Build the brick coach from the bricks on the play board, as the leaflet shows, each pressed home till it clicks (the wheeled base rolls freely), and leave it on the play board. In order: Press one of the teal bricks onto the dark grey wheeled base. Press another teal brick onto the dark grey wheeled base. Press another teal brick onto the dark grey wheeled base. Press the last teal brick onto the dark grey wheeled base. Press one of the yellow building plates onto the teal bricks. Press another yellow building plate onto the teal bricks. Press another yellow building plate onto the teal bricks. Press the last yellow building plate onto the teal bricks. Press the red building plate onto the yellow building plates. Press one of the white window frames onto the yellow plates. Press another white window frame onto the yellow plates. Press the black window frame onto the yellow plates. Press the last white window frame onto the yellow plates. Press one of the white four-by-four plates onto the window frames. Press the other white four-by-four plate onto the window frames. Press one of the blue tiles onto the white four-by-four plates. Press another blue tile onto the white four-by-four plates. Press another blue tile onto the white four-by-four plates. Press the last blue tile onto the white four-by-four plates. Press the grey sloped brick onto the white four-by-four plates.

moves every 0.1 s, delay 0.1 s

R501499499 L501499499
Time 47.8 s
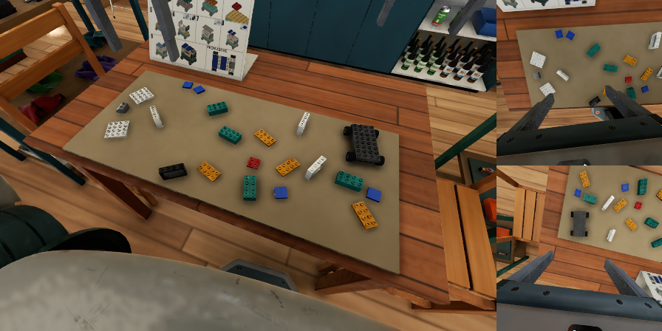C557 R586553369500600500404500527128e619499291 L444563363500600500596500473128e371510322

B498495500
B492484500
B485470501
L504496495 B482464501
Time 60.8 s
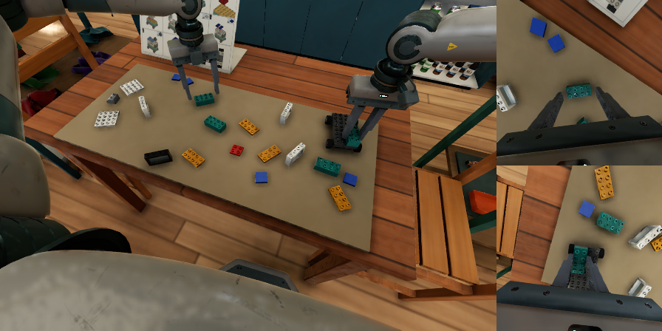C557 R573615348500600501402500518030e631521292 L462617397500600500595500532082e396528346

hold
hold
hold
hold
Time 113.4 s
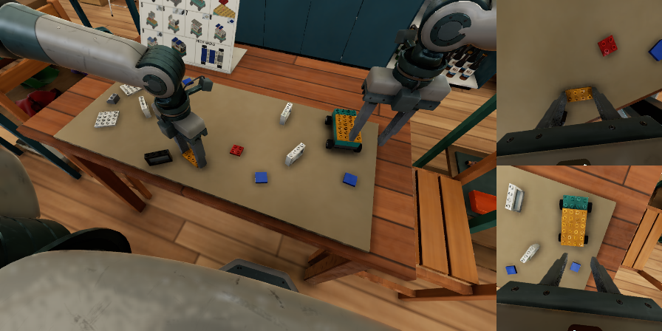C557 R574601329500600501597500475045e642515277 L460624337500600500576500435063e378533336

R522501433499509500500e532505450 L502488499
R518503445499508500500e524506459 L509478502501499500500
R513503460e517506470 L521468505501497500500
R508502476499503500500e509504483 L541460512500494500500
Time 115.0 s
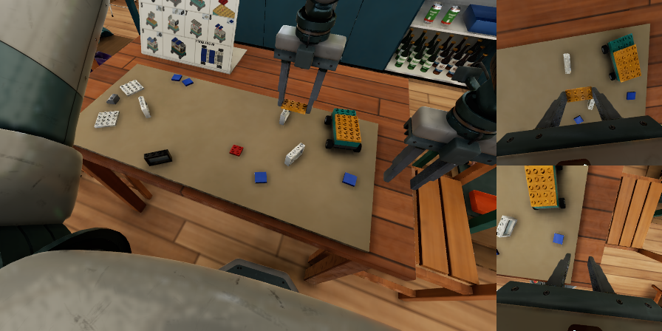C557 R582602305500600500593500464043e651517260 L536595359499600499594501466063e457513352

L585513526501488499500e589527485
L577525524502489499500e583536483
L565534520502491499500e573539481
L544534514502494499500
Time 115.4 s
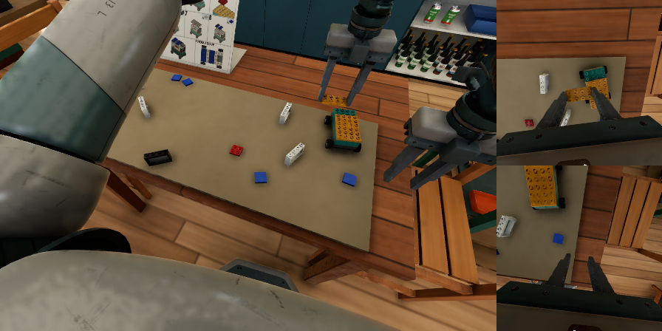C557 R582602305500600500593500464043e651517260 L563599367499600499598501479063e484523347

L525526509
L509516505
hold
L499502501
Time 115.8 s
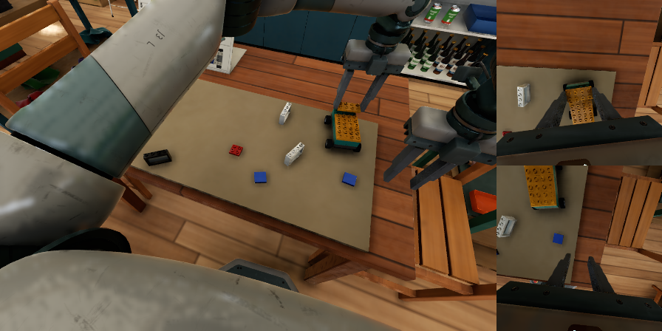C557 R582602305500600500593500464043e651517260 L572608369499600500598501483063e491529345

hold
hold
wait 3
R497499500 L497499500
L496499500
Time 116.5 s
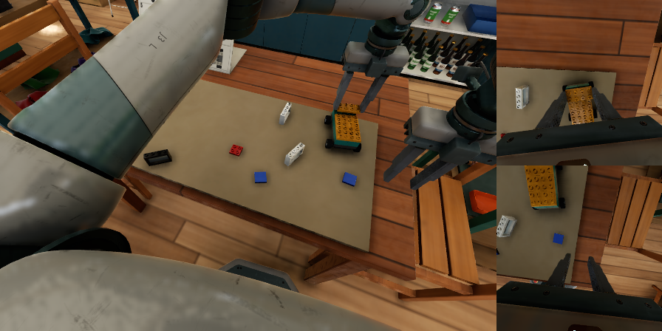C557 R582602305500600500593500464043e651517260 L572608370500600500598500483063e491529345

hold
hold
hold
hold
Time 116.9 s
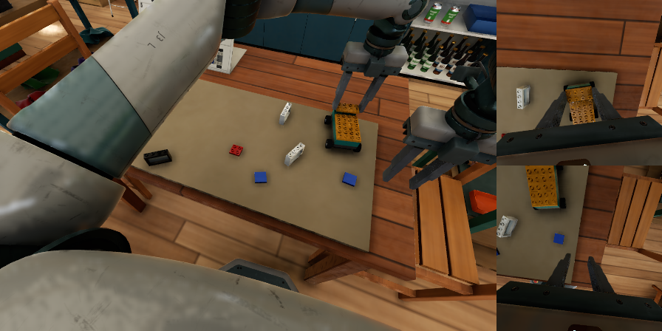C557 R581602305500600500593500464043e651517261 L572608370500600500598500483063e491529345

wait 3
L499502499
L499505499500499500500
L499506498
L498504499
L498502498
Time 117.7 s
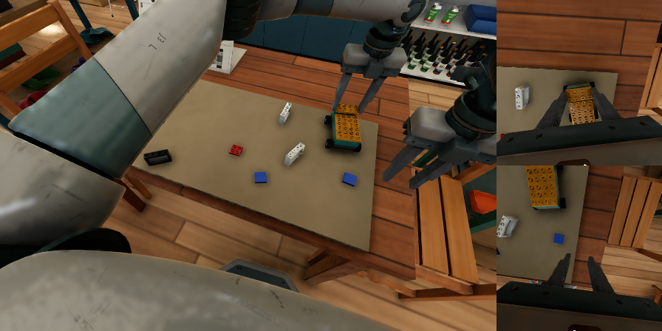C557 R581602305500600500593500464043e651517260 L572610370499600500599501483063e491530345

L498501498
L498501498
L499502498
L499506499
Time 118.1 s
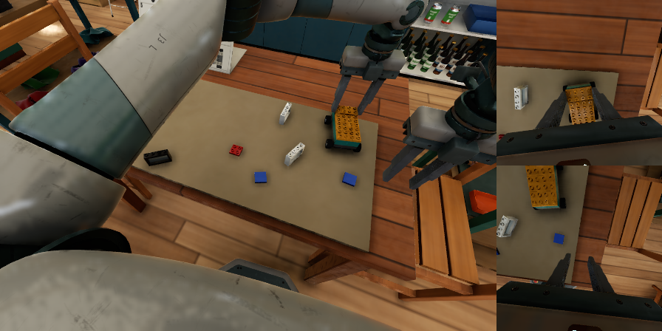C557 R581602305500600500593500464043e651517260 L572610369499600500599501483063e491530345

L499510499
L499513499
L499516499
L499516499
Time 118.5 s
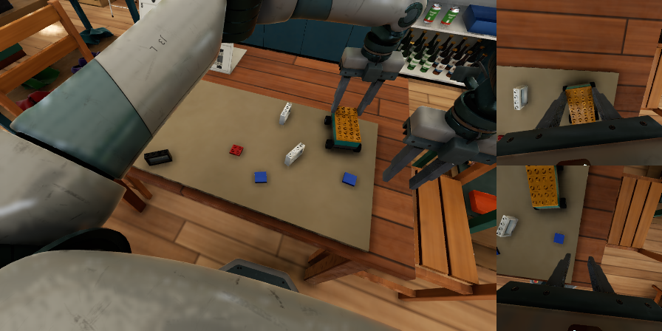C557 R581602306500600500593500464043e651517261 L572611370500600501599500483063e491531346

hold
L499506499
L499501499
L499499499
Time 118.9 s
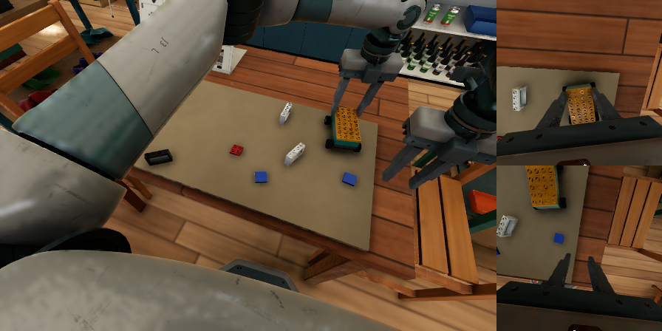C557 R582602306500600500593500464043e651517261 L572612370500600501599500483063e491531346

hold
hold
hold
hold
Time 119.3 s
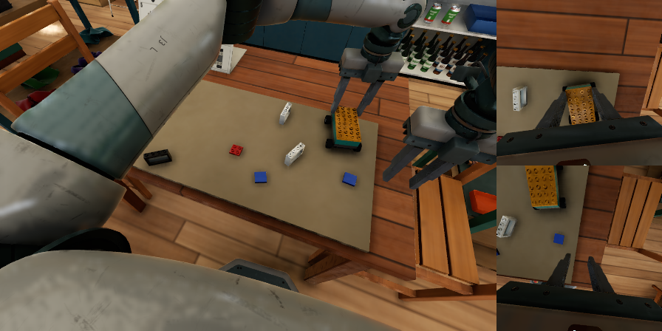C557 R581602305500600500593500464043e651517260 L572612369500600500599500483063e491531346

hold
L499499499500500499510
L499499499500500499509
hold
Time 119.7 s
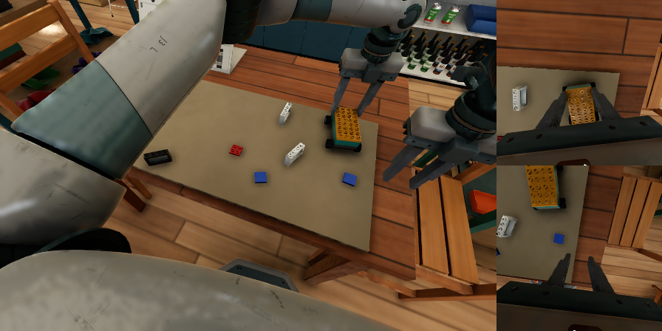C557 R581602305500600500593500464043e651517260 L572612369500600500599500483070e491531346

hold
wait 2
L499497499
L499492499
L497485499e502491498
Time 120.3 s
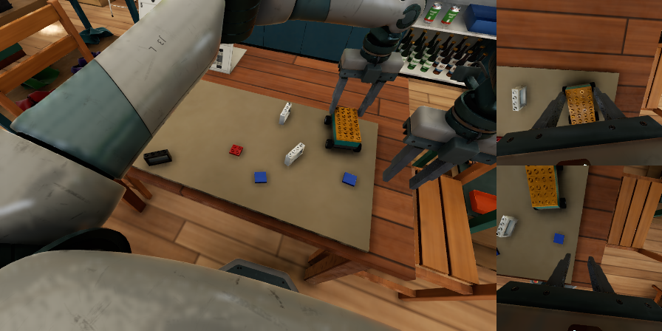C557 R581602305500600500593500464043e651517260 L572611369500600500599500483072e490531346

L489474500500499500500
L477466501500498500500
L456467504500495500500
R497499500 L437475506500493500481e440477518
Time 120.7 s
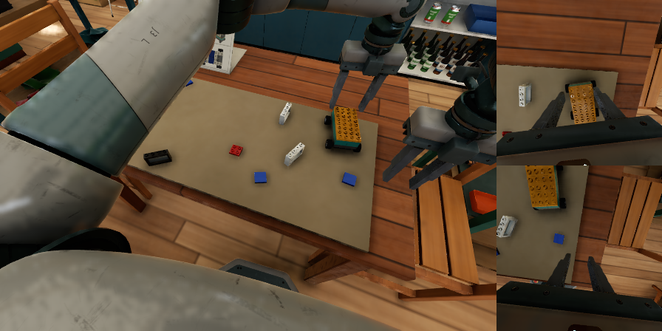C557 R581602305500600500593500464043e650517261 L568604370500600501599500485072e484524347

R490499503 L421486507500492500500e425479519
R479499507 L413493507499491500476e419483517
R461499515 L409497507499491500500e416488513
R443499523 L408499508499490500500e416492508
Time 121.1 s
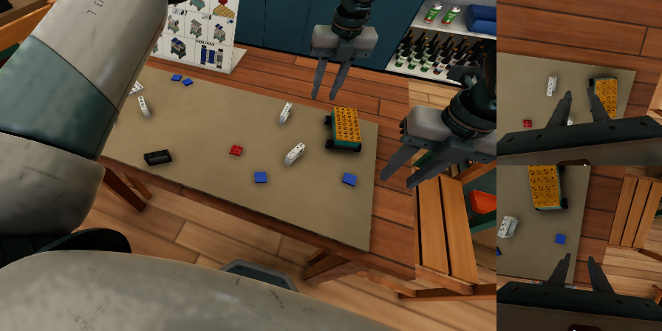C557 R578602307500600500593500464043e647515266 L544599372501600501600500493034e458517353

R429499529 L408500508499490501500e417495503
R422499531 L408500508499490501500e418497498
R418499532 L409499508499490501500e419498493
R418500531 L409499507499490501500e420501489
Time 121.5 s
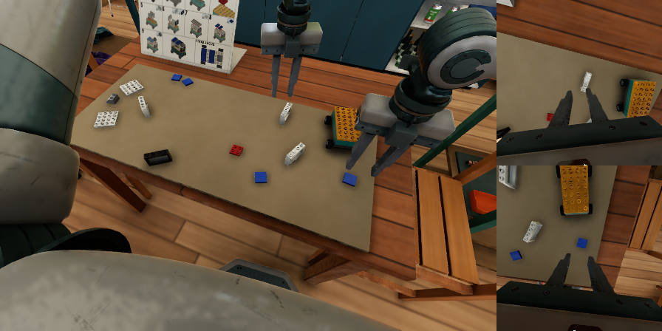C557 R557602316501600500593499464043e629510289 L516599375500600501600499504034e431515353

R417501532 L409499507500490500500e421503484
R417503532 L409499507500490500500e423506480
R418510532 L410500507500490501500e425508476
R418518532 L410499507499490501500e429510473
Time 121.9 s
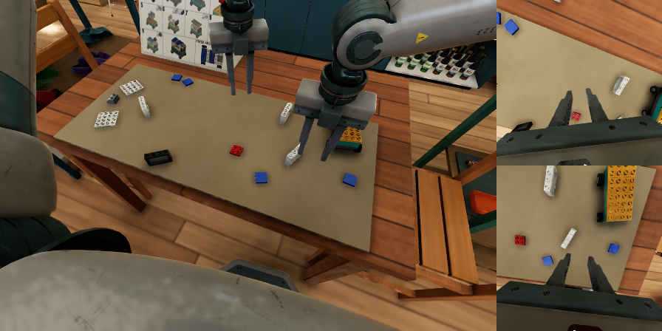C557 R531603327501600499593499464043e605510307 L487599378501600501599499515034e405516347

R419528532 L411499507499490501500e432513470
R421534532 L411499508500491501500e435515467
R428536529 L411499507500491501500e439515464
R439533525 L411500507500491501500e444516463
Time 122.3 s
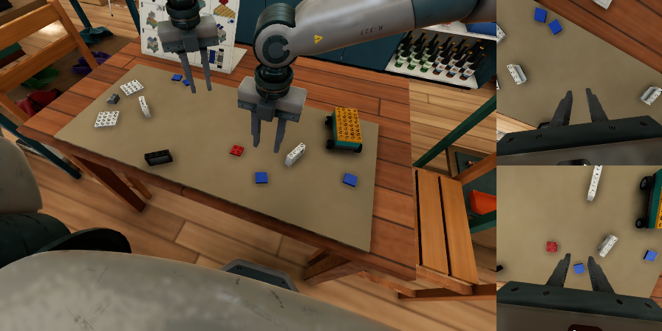C557 R505611337501600499593499464043e579518319 L458599381501600500597499526034e383520336

R458525517 L411505507500490501500e448520463
R476517510 L413513507500490501500e453522464
R491509505 L421525506500491501500e461526469
L432533505500492501500e470525475
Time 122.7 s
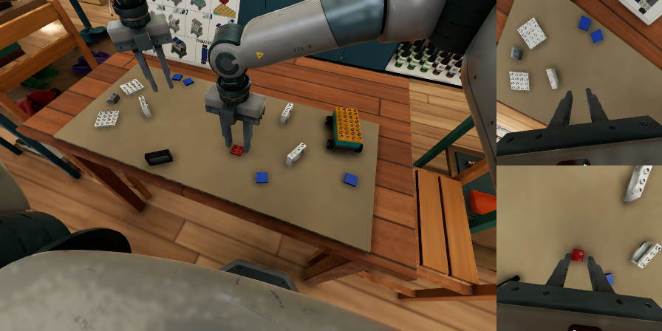C557 R491619343501600499593499464043e568524323 L430602384501600500593499536034e367527324

L453532503e481520484
L472525502e491514493
L488513500e497506498
L496506499
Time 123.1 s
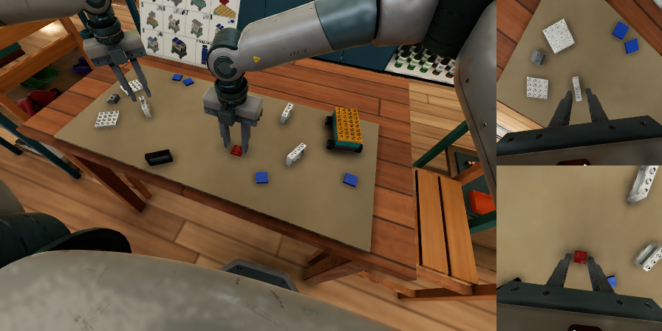C557 R491620343500600500593500464043e569524323 L415611385501600500591500541034e362532319

hold
hold
hold
hold
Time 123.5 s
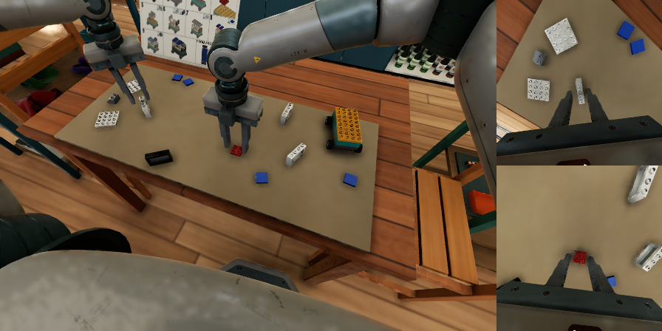C557 R491620343500600500593500464043e568524323 L414613385500600500591500541034e361532319

hold
hold
R501499498 L503498499
R502499498
L503498499
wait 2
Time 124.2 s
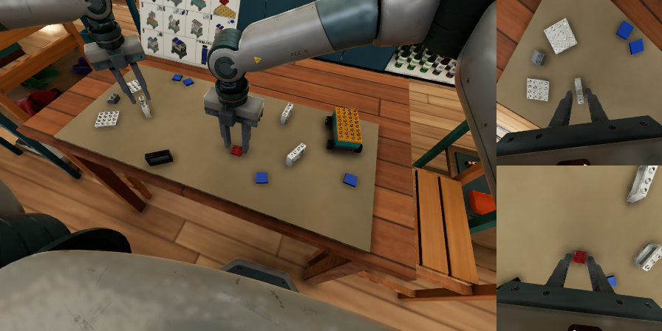C557 R491620343500600500593500464043e569524323 L415613385500600500591500541034e362532320

hold
R501503499
R501507499
R501507499
R500505499
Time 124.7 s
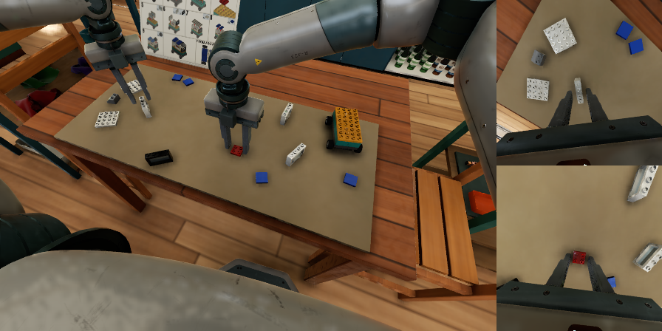C557 R491622343500600500593500464043e569525323 L415613385500600500591500541034e362532320

hold
hold
hold
R501499499500500500460
R501499499500500500460
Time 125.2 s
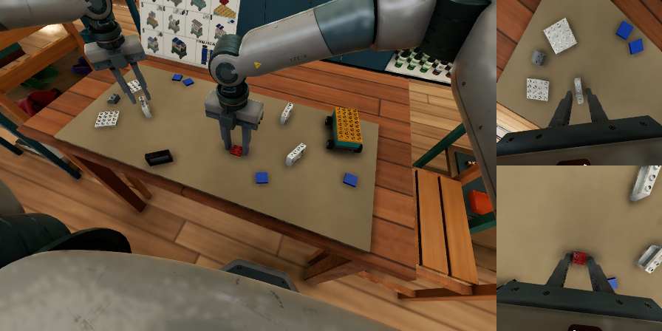C557 R491623343500600500593500464043e569526323 L415613385500600500591500541034e362532320

R501499499500500500460
R501499499500500500490
R501499499500500500490
R500499499500500500490
hold
R500499499
R501498499
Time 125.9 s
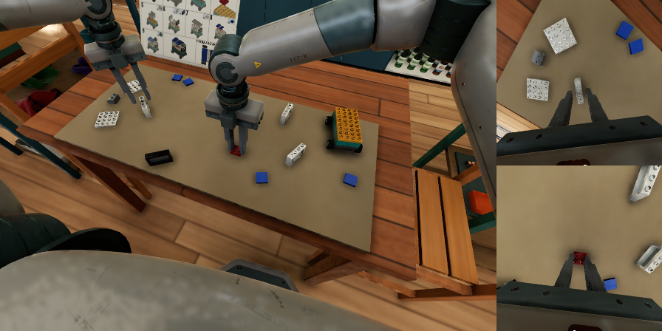C557 R491623343500600500593499464024e568526323 L415613385500600500591500541034e362532320

R503492500
R507482501
R520466504501499500500
R536453508500497500500
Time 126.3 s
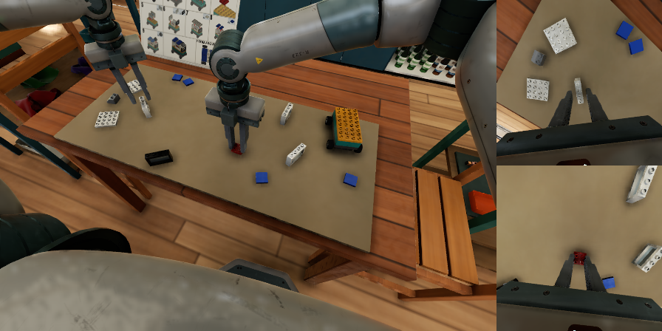C557 R493619344500600500594500465024e571523322 L415613385500600500591500541034e362532320

R555447513500496500500
R567448517499495500500
R575461519500495500500
R577475519500495500500
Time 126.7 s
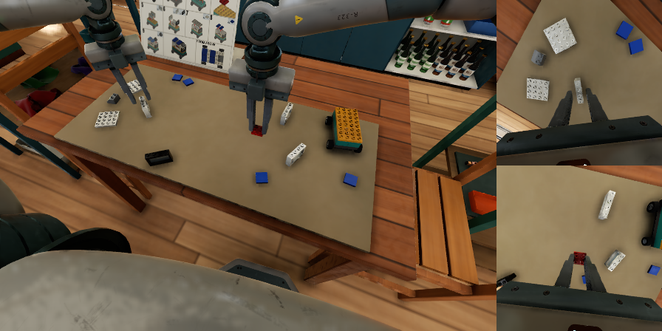C557 R512603349500600500595500469024e588515316 L415612385500600500591500541034e362532320

R578488519500495500500
R578495519500495499500
R579498520500494499500
R579499520500494499500
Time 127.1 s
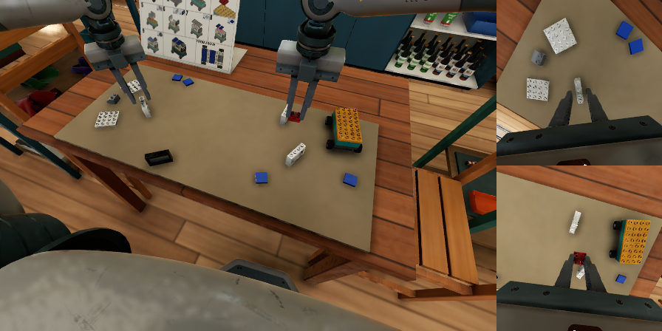C557 R537600355500600500597500475024e607517309 L414613385500600500591500541034e361532320

R579500520500494500500e542509477
R577502519500495500500e538510478
R570507517500496500500
R560513514500496499500
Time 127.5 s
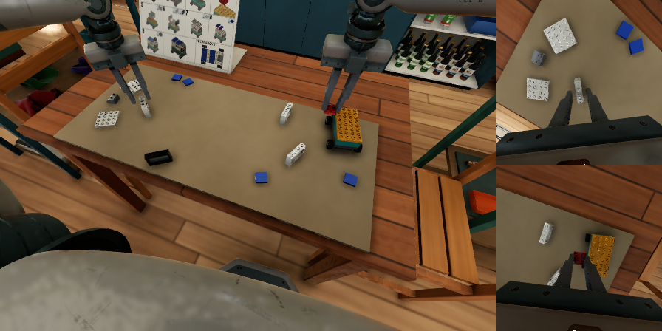C557 R561600362499600499598501481024e620520301 L414612385500600500591500541034e361532320

R542516509
R525514506501498499500
R511509502
hold
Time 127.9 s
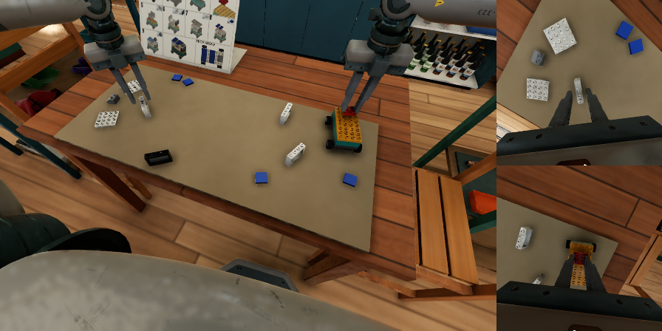C557 R572605365500600500599500483024e624524299 L414613385500600500591500541034e361532320

hold
hold
R501499499
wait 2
R500501499
R500504499
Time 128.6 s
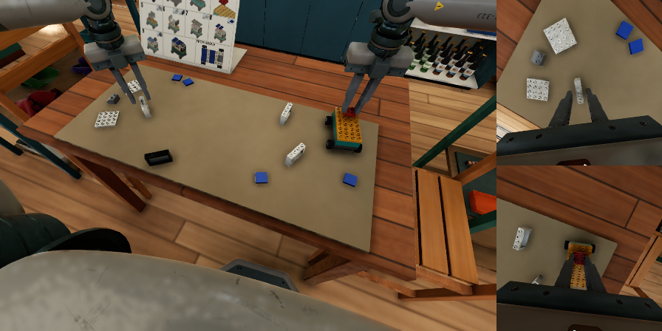C557 R572606365500600500599500483024e625524299 L414613385500600500591500541034e361532320

R500505499
R501506499
R501507499
R501510498
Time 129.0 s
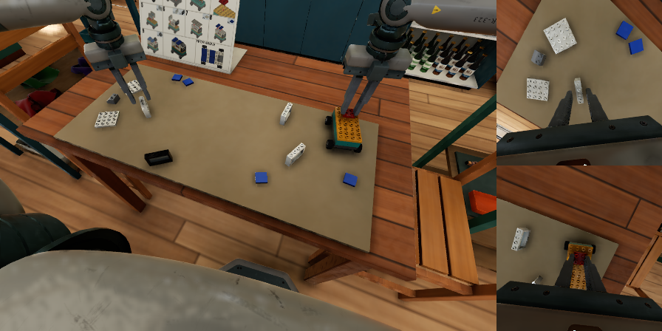C557 R572607365500600500599500483024e625525299 L414613385500600500591500541034e361532320

R500512498
R500514498 L501499499
R501515498
R501514498
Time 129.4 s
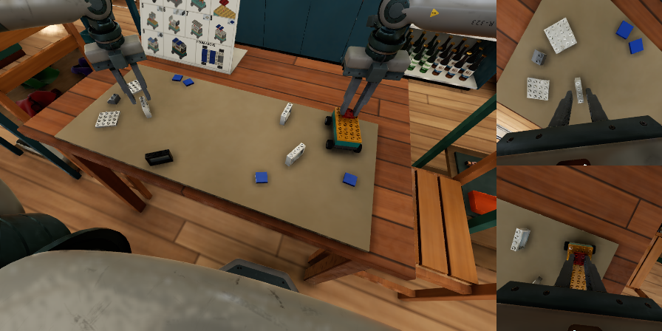C557 R572608366501600501599500483025e625525300 L414613386500600500591500541034e362532321

R501509498
R501504498
R501502498
R500502497
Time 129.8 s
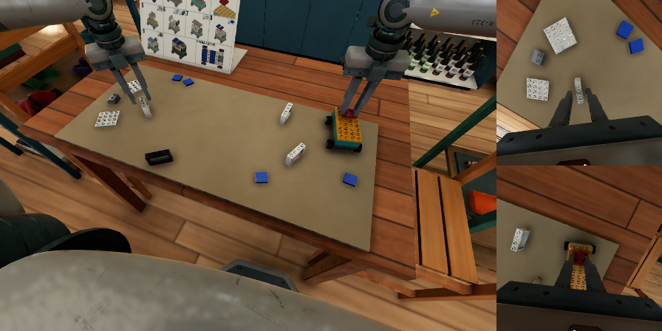C557 R572608366501600501599500483024e625525300 L414613386500600500591500541034e362532320

hold
hold
hold
hold
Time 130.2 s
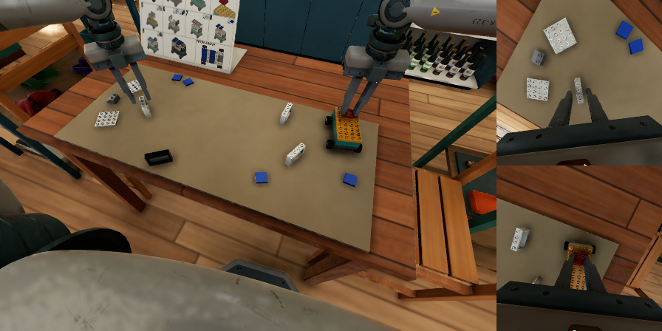C557 R572608365501600500599499483024e625525299 L414612385500600500591500541034e361532320

hold
R501500498
R501497498
hold
hold
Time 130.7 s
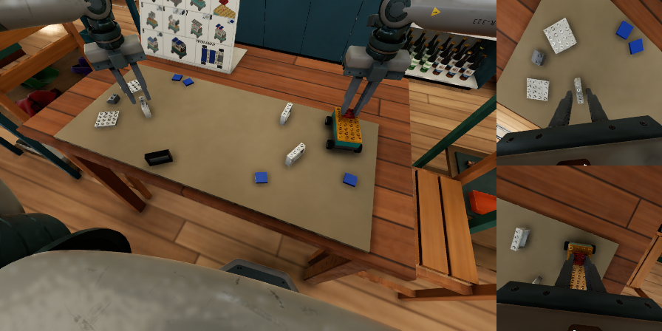C557 R572607365500600500599500483024e625525299 L414613385500600500591500541034e361532320

R500499498
R500502499
R500507499
R500510499
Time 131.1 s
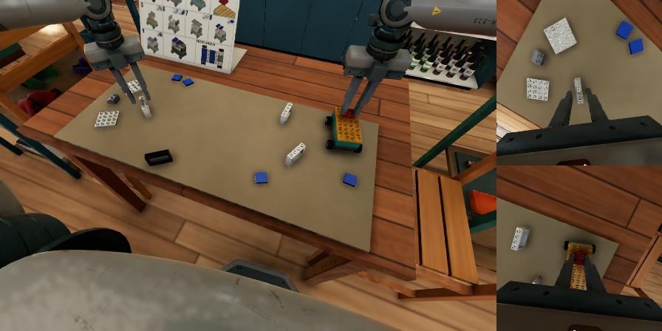C557 R572608365500600500599500483024e625525299 L414612385500600500591500541034e361532320

R501511498
R501513498
R501512499
R501511499
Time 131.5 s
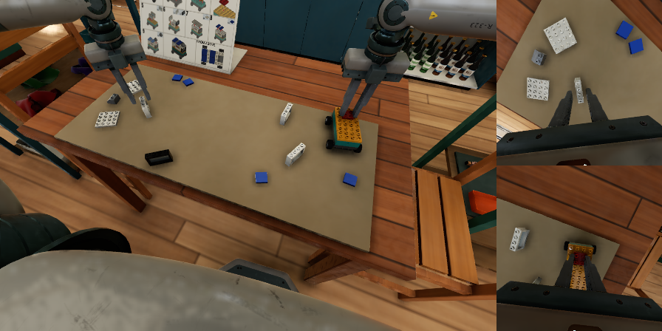C557 R572609365500600501599500483024e625526300 L414613386500600500591500541034e361532320

R501506498
R501501498
R501500498
R501499498
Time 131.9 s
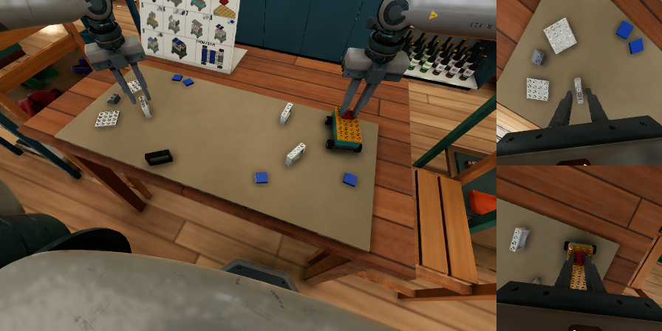C557 R572609365500600500599500483024e625526300 L414613385500600500591500541034e361532320

hold
hold
hold
hold
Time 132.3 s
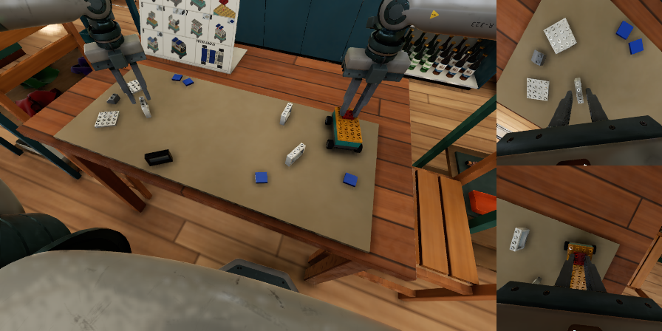C557 R572609365500600500599500484024e625526299 L414612385500600500591500541034e361532320

hold
R500499498500500500510 L500508498
R500499499500500500509 L500516498
L500518498
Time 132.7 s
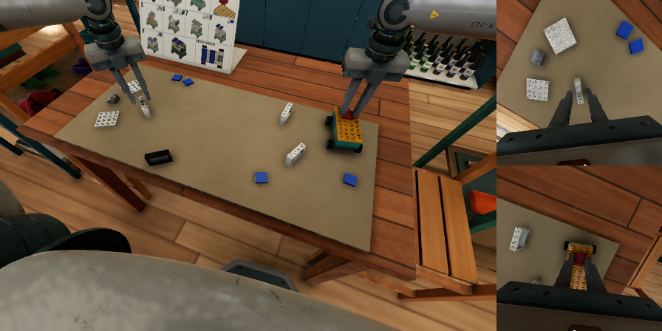C557 R572609365500600500599500484033e625526299 L414615385500600500591500541034e361533320

R500498499 L500512499
R501493499 L501506499
R502486498 L501501499501499500466
R506480493
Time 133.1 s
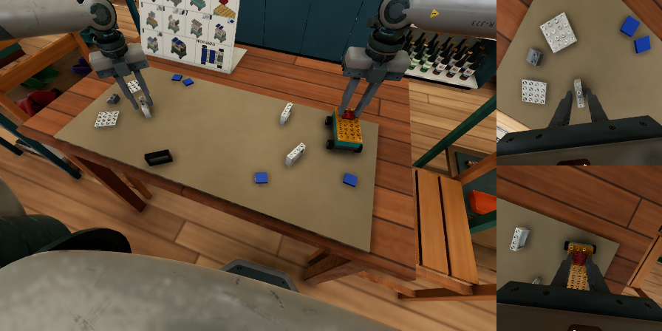C557 R572607365500600500599500484033e625525299 L414618385500600500591500542017e361534320

R513477486
R525482474e522488476 L501499499500500500500
R537489463
R546496454
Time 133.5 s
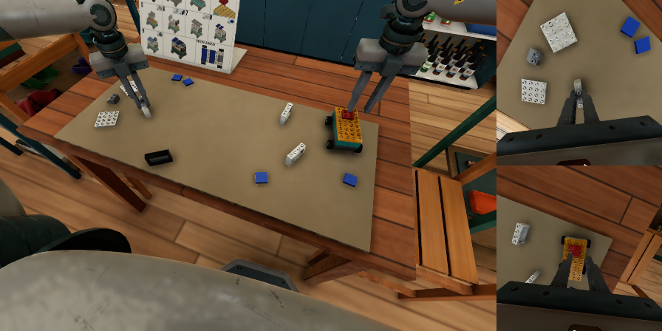C557 R577602360500600500599500484033e628522295 L414618385500600500591500542014e361534320

R550498449 L501498499
R552500447 L500495499
R552501446 L501490499
R551502447e537508442 L509481497500501500500
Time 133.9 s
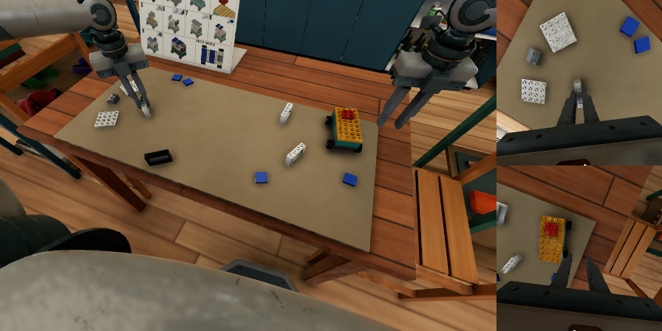C557 R594601342500600501599500484033e646522274 L414617385500600500591500542014e361534320

R548502450e532508444 L521473495500503500500
R539501460 L543467492500505500500e518481516
R529501470 L562464488500507500500e528475524
R516501483 L577463486500509500500e539469531
